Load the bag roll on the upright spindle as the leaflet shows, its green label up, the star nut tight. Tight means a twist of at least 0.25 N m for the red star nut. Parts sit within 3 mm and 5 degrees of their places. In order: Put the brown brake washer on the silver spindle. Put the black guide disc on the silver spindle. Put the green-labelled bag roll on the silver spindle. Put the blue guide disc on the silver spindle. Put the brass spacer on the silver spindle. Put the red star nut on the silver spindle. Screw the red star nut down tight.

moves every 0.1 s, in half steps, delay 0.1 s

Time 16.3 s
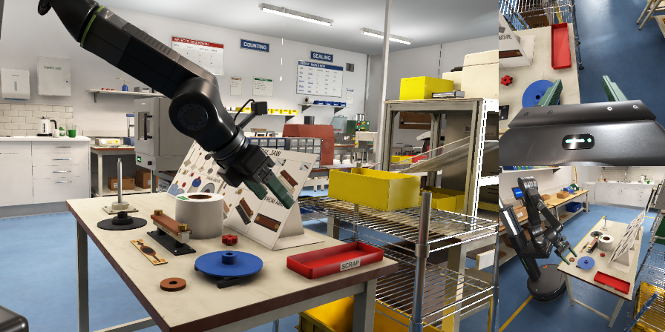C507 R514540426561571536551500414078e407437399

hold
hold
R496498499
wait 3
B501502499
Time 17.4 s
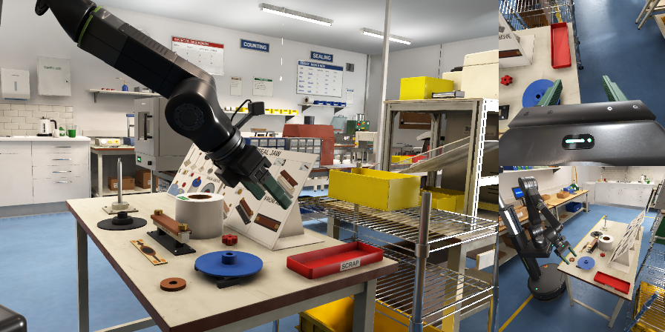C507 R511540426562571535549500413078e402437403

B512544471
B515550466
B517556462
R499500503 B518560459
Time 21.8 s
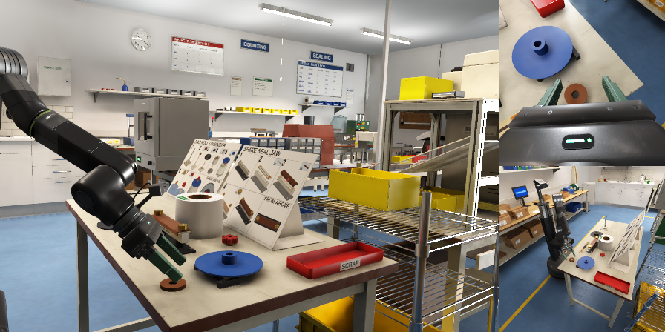C507 R467581439570571506509500400078e359478461

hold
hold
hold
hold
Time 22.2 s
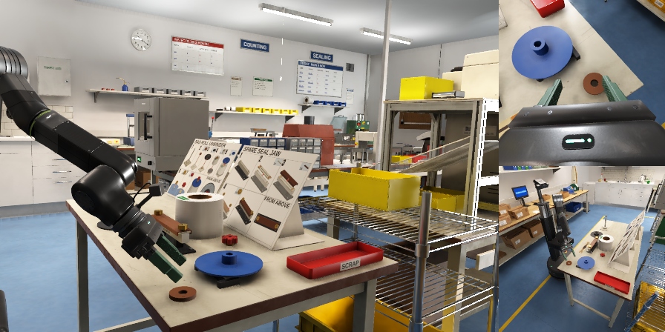C507 R467581439570571506509500400078e359478461

R506510487500502500500
R514520474500504500500
R519526470500506500500
R516526473500506500500
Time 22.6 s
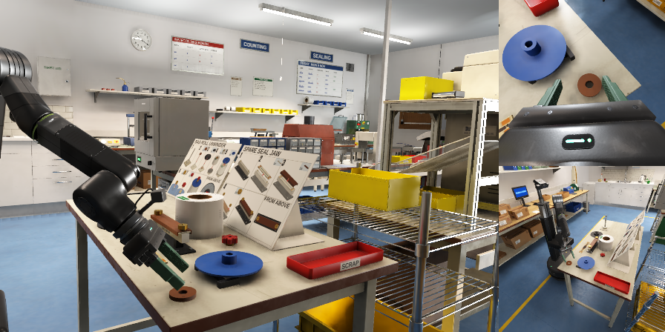C507 R470585435570571504506500400078e364480459

R509524484
R502518495
R498510501
hold
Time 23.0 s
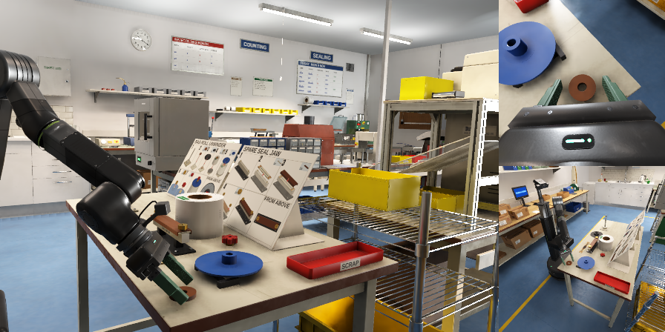C507 R471590432570571503505500400078e368482458

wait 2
R498498501500500500460
R498498501500500500460
R499498503499500498460
R499498503499500498460
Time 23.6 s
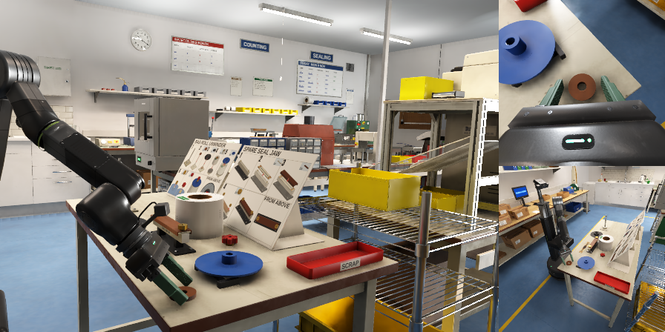C507 R471590432571571503505500400051e368482458

R498498501500500500460
R498498501500500500490
R498498501500500500490
R498498501500500500490
hold
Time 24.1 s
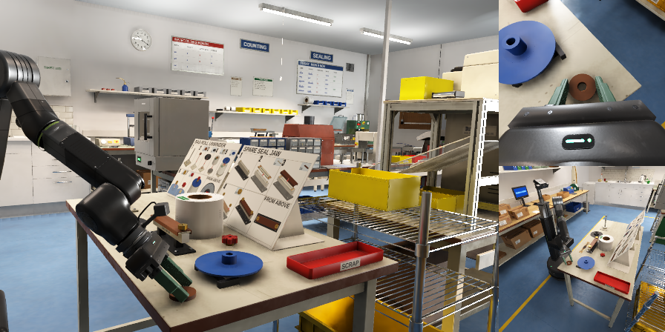C507 R471590432571571503505500400051e368482458

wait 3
R497476503
R494452508
R486432526500496500500
R478424546500492500500
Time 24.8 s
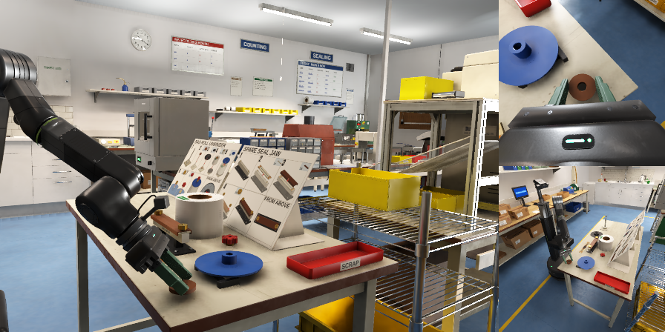C507 R470583434570571503505500400051e361479460

R469424564500490500500
R465432576500488500500
R461440583500486500500
R460448586500484500500
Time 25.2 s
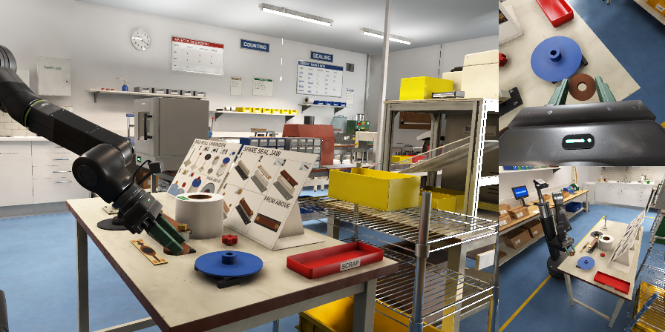C507 R464567448570571509513500401051e345474466

R458452586502484499500
R456454589502482499500
R455456590500482500500
R453460590500480500500
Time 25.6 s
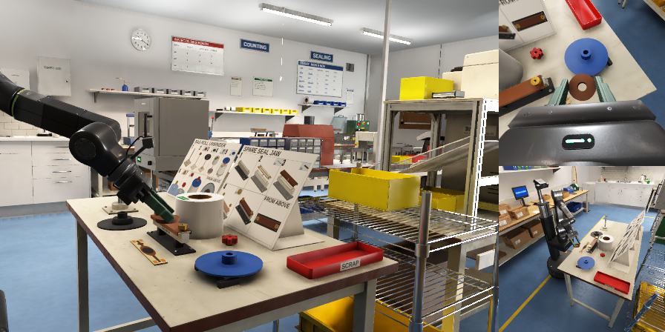C507 R454557468569571518525500403051e330472468

R453464592500480500500
R453464592502478499500
R451466593502478499500
R450468593500478500500
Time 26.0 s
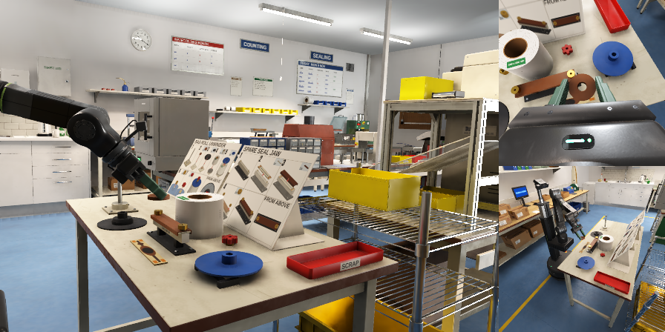C507 R444549488565570528540500408051e318472466

R450470593500478500500
R450472593501476502500
R450472593503476501500
R447474592502476499500
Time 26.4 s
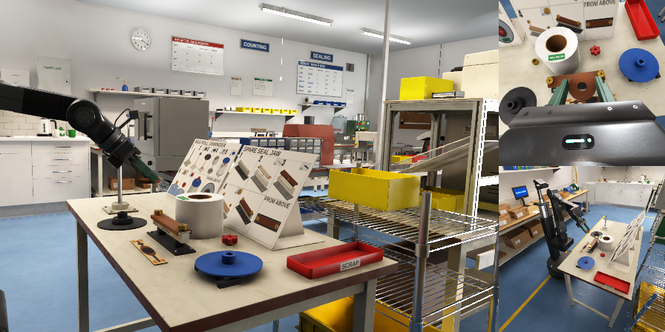C507 R433542508559571538554499416051e312473462

R445476593500474500500
R445476593501474502500
R445478593503476501500
R443480592502476499500
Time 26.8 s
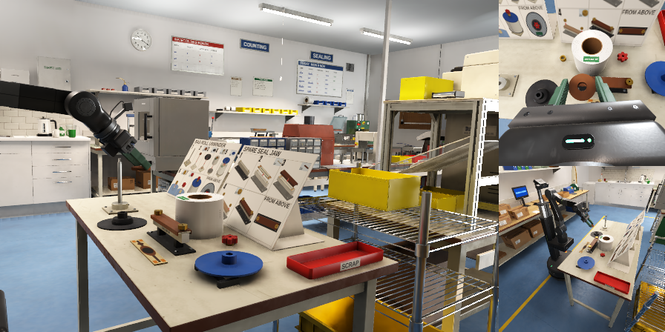C507 R421537528552571548569500427051e311473457

R440480590500474500500
R440480590500474500500
R437484589503476501500
R436486590503476501500
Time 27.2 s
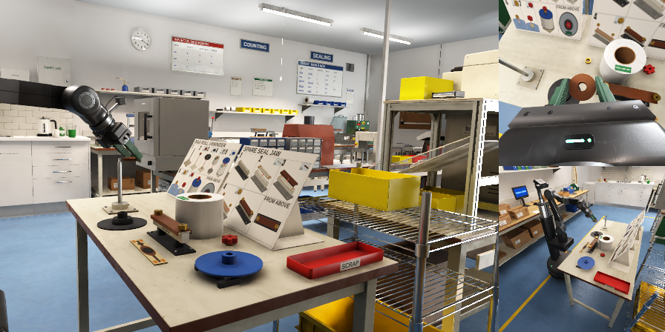C507 R408533548542571557581499441051e314473456

R435488588500476500500
R435488588500476500500
R432490587503478501500
R432494585501478502500
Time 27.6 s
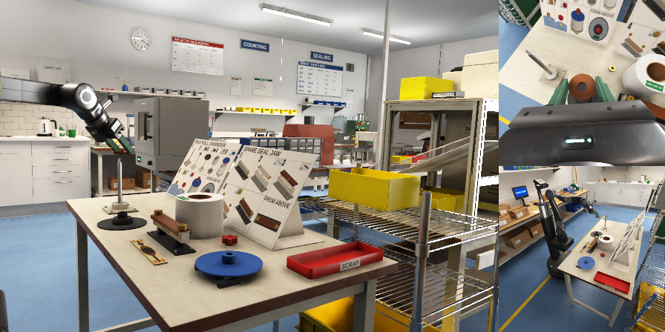C507 R393530567532571563589499455051e319472459

R431500583500478500500
R431504583502480499500
R437510581503482501500
R447516575501484502500
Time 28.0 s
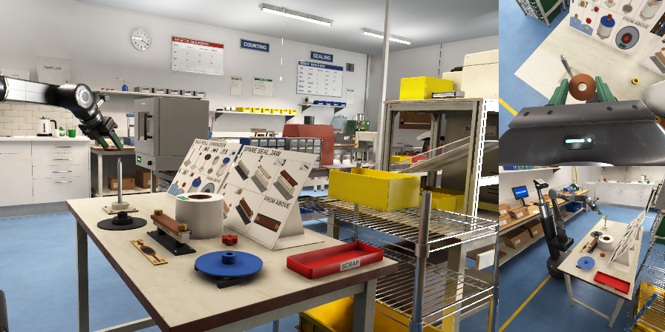C507 R378530585522571567595499469051e323472466

R470518559500490500500
R489516542500494500500
R498510520
hold
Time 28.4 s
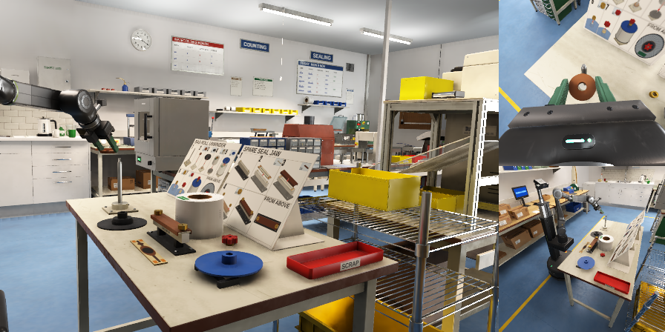C507 R373534597517571568597499476051e325472474

hold
R500498500
R501500504
R509500520
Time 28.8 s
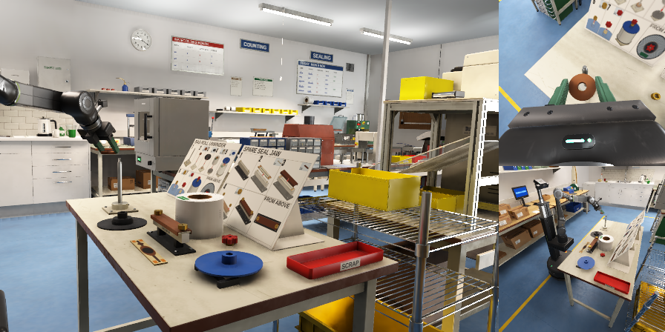C507 R373534597517571568597500476051e325472475

R518498540502502499500
R523500554
R523504555501502502500
R517514537501502502500
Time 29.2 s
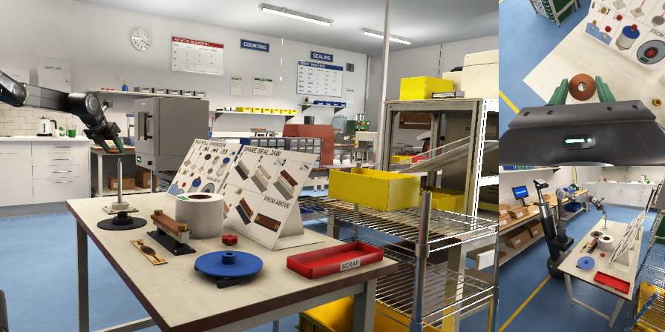C507 R376534607518571568597500475051e328474486

R506522513
R502526499
R499532498
R499534498
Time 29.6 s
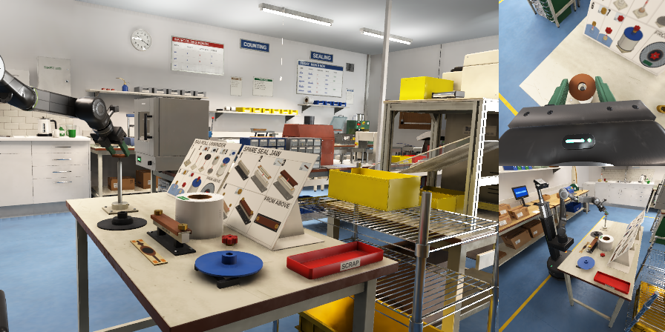C507 R378540610518571568597500474051e329474489

R499536498
R501548497
R501562497
R499574498
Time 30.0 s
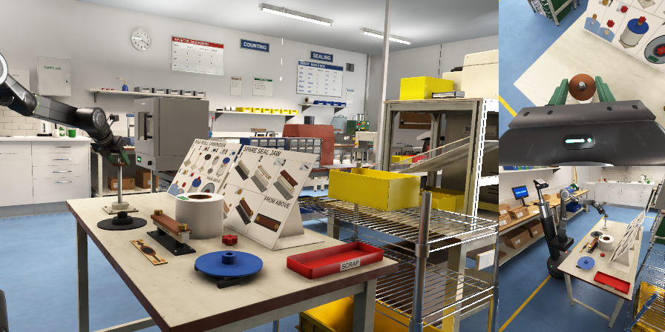C507 R378550610518571568597500474051e330475492

R499584498
R499588498
R499588498
R501578497
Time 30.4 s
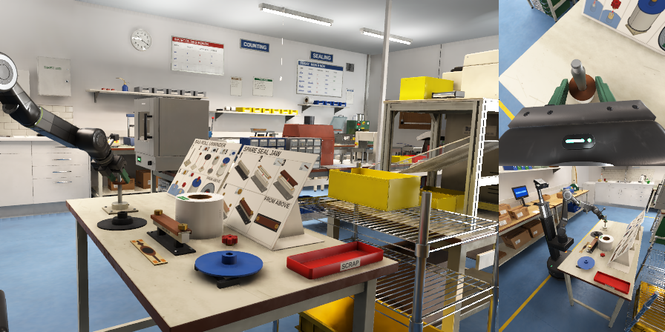C507 R378569610518571568597500474051e332478501

R501564497
R499544498
R499526498
R499512498
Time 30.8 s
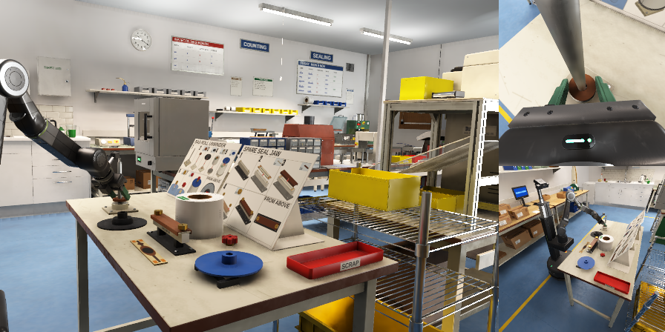C507 R378581610518571568597500474051e334480507

hold
hold
R499500498500500500521
hold
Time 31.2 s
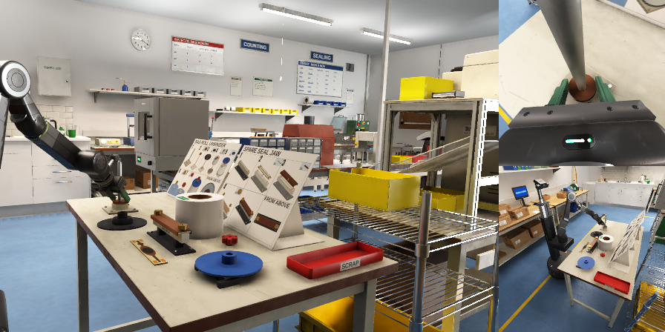C507 R378582610518570569597500474051e334480508

hold
hold
hold
hold
hold
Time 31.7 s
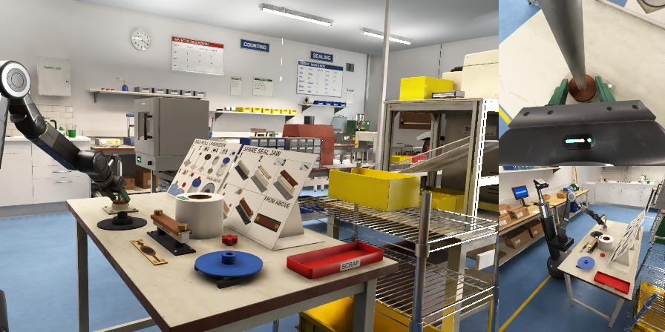C507 R378583610518570569597500474067e334480508

hold
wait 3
R501498497
R502496495
hold
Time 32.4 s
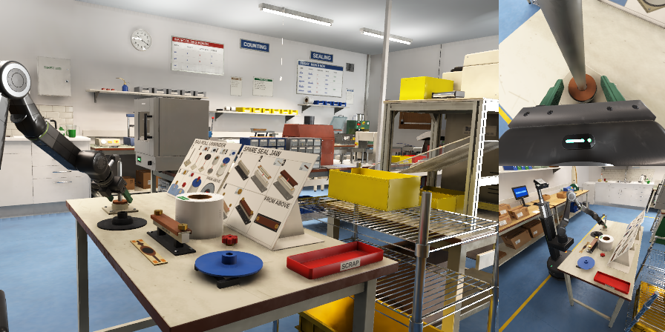C507 R378582610518571569597500474072e334480508

hold
hold
R497482484
R493466467
R494452451498500501500
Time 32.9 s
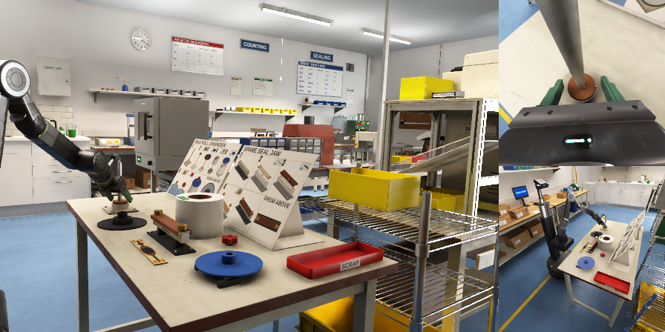C507 R378580608518570569597500474072e333478503

R500454439496500501500
R516470423491502503500
R531488411484504503488
R540498406484504503500
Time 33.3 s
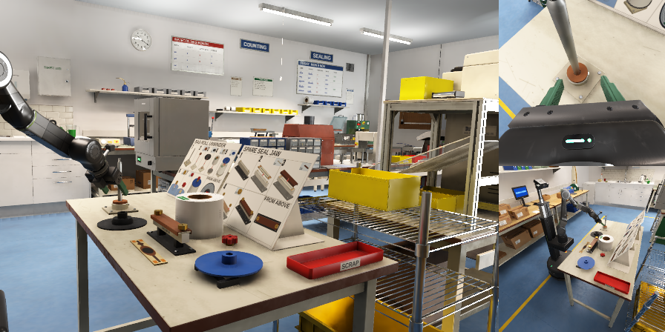C507 R380572593518574565596500473072e330474488

R541500404491504503500
R541498404500504500500
R538496409509506497500
R535500418513508495500
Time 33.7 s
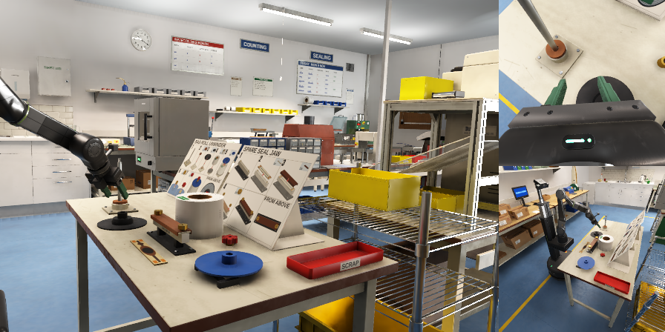C507 R388572572519576562596500470060e328472476

R529506431511508494500
R524516458507504496500
R515522482502502499500
R509516497500502500500
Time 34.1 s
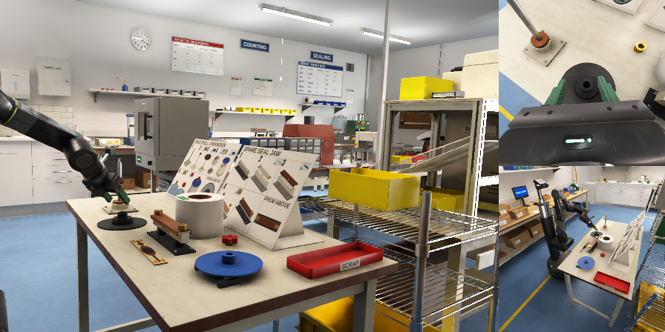C507 R394574560524571567594500466060e327472473

R502506499
hold
hold
R505510509
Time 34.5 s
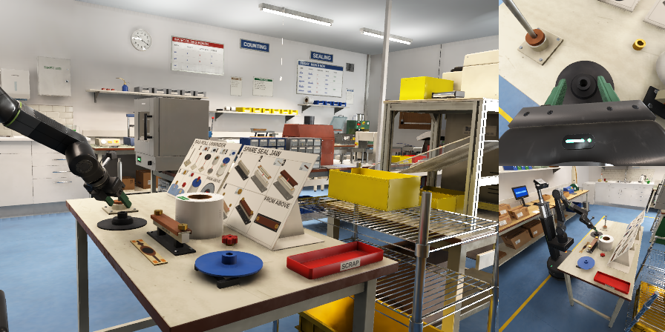C507 R394575560524571566594500466060e328472473

R510522516
R509530514
R504532505
R500526500
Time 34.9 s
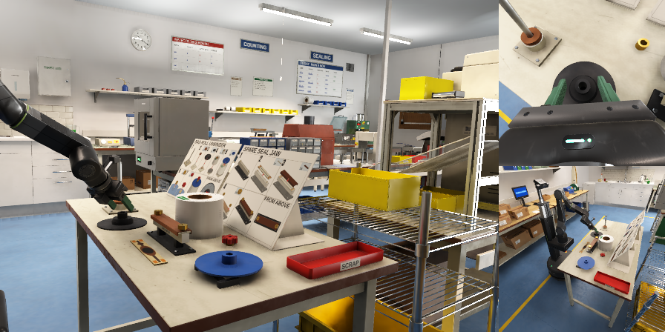C507 R396580562524571566594500466060e332473479

R500516500
R500508500
hold
hold
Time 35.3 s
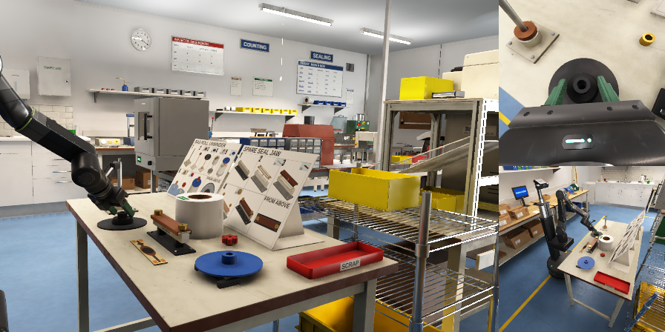C507 R396584562524571566594500466060e334473481

hold
R499500498500500500460
R499500498500500500460
R499498498500500500460
R500498500500500500460
R498500501500500500465
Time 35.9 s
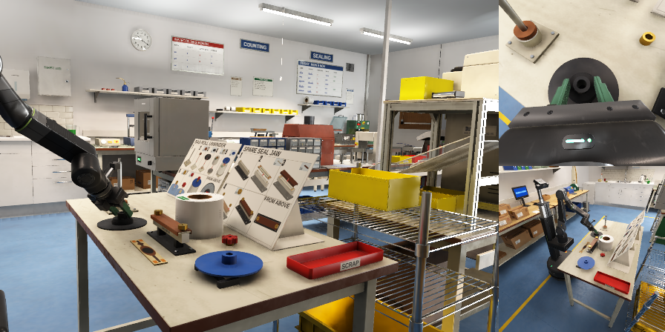C507 R396584562524571566594500466031e334473481

hold
hold
hold
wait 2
R500474500
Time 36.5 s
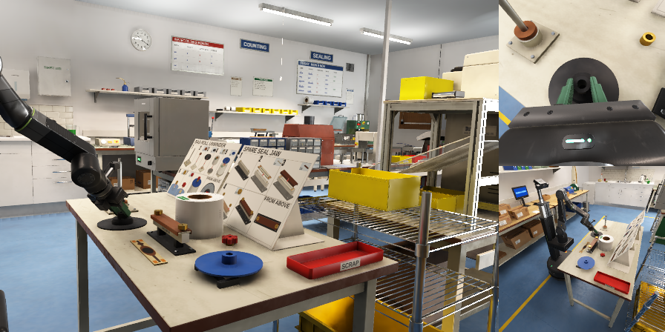C507 R396584562524571566594500466031e334473481

R499446504
R498420513
R497404522
R496394533502502499500
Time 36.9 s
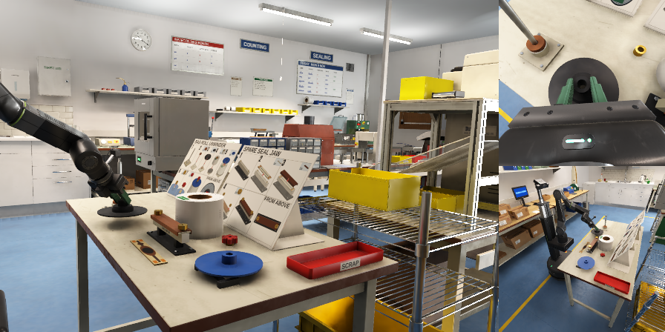C507 R396568565524571566594500466031e327472473

R497394539
R494398544
R491400548
R487404553
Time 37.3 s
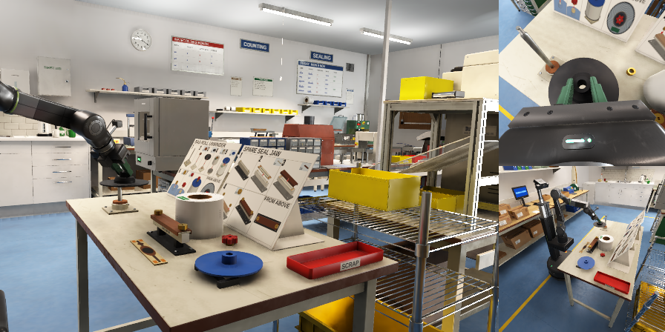C507 R394545575525571566594500465031e324472469

R482408557502498499500
R476416565500496500500
R470424572500494500500
R460442581502492499500
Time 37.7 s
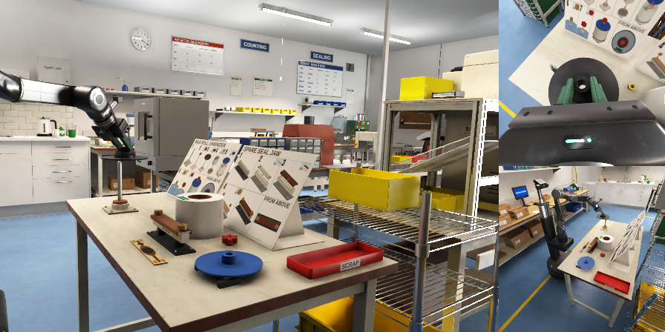C507 R389527589523571566594500467031e326472473

R453464586503490501500
R452498582503490501500
R456526570502492499500
R472538541
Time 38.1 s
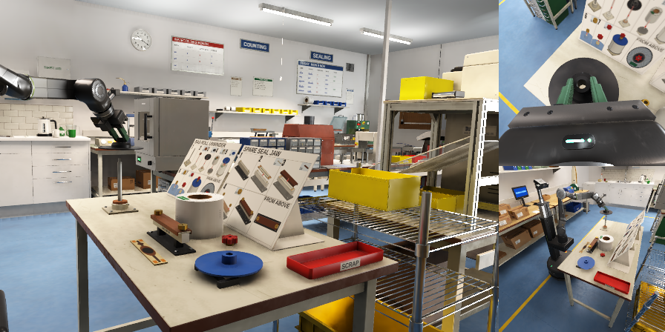C507 R379526607519571568596500473031e328473484

R488538515
R497522499
hold
hold
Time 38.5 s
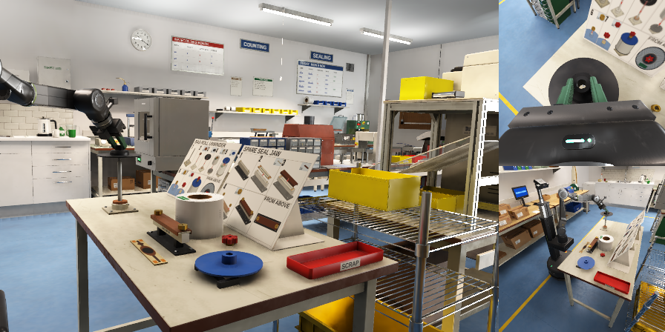C507 R378531609519571568597500474031e328474486

hold
R501512497500498500500
R501524496
R501532496
R501534496
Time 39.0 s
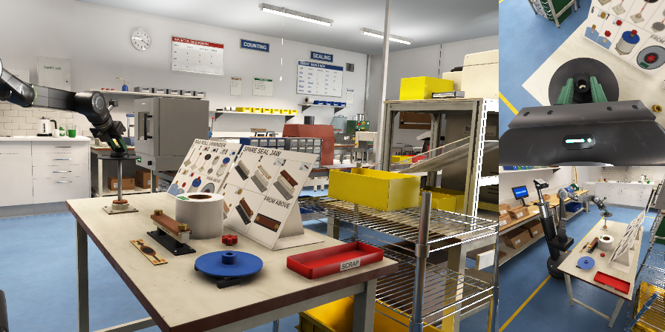C507 R378535609518571568597500475031e329474487

R501540497
R501552497
R499568498
R499582498
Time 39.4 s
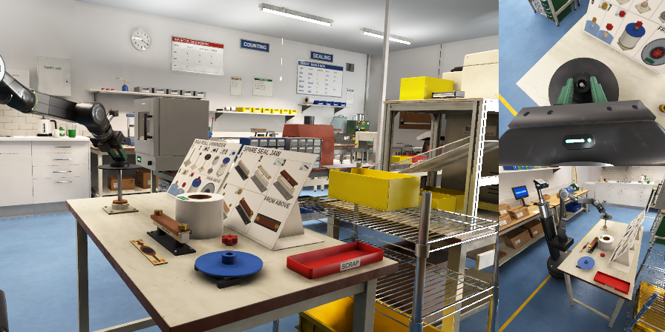C507 R378546609518571568597500475031e329475490

R501588497
R501586496
R501578496
R499564498
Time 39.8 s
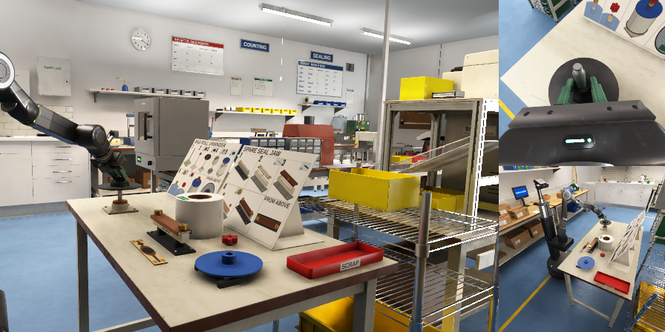C507 R378565609518571568597500475031e332477498

R499544498
R499526496
R501510496
hold
